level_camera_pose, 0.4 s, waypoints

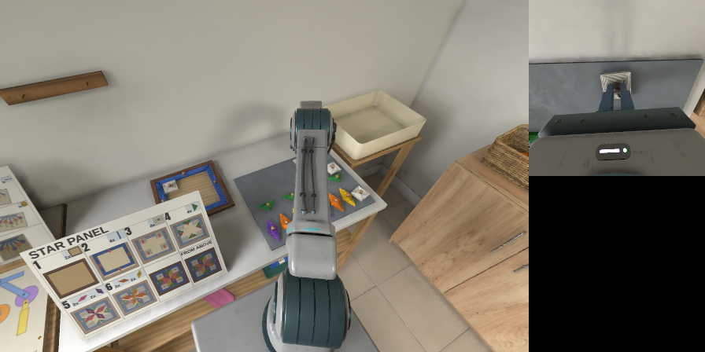R 168 765 780, 1 100 1, 87 -1 50, 11. Base. Camera 798, 0 75 66, 100 0 0
R542691445501600501587499550011 B500500500

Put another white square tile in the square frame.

R539685444501600501587499550000
